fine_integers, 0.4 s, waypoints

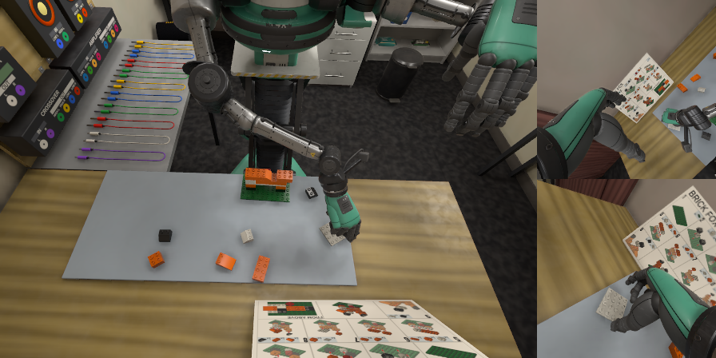R 501 196 65, 1 -1 -100, 86 51 1, 57, tips 15 1 126, 19 95 126, 5 52 105, -10 40 66, -21 39 60. L 458 262 486, 0 0 -100, -97 25 0, 96, tips 15 12 123, 21 -106 124, 4 -106 125, -13 -107 122, -28 -104 102. Base. Camera 773 -18 739, -53 1 -85, -3 100 3
50138,19608,6480,15480,27136,-60,5702,1480,123,12557,1933,9452,12643,501,5199,10492,-959,3993,6583,-2125,3907,5950,45803,26154,48588,19168,-24865,38,9600,1511,1201,12308,2106,-10569,12422,399,-10624,12529,-1252,-10687,12155,-2814,-10441,10220,0,0,0

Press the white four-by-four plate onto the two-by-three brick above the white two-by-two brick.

50137,19610,6472,15480,27137,-62,7165,1480,-1249,12268,1533,10552,12343,654,4340,7519,-968,3992,6509,-2109,3927,5943,45801,26145,48591,19167,-24867,38,9600,1511,1201,12308,2106,-10569,12422,399,-10624,12529,-1252,-10687,12155,-2813,-10441,10220,-5,4,0
